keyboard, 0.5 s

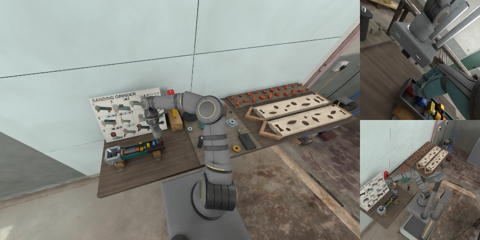R -110 575 341, 0 100 1, 26 1 -97, 0, tips 11 33 105, 17 37 104, 6 37 56. Base. Camera 675, 0 76 65, 100 0 0

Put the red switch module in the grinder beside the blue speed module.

> a26 r12 s8 thumb 0 -2 1 index 0 0 1 middle 0 1 -3
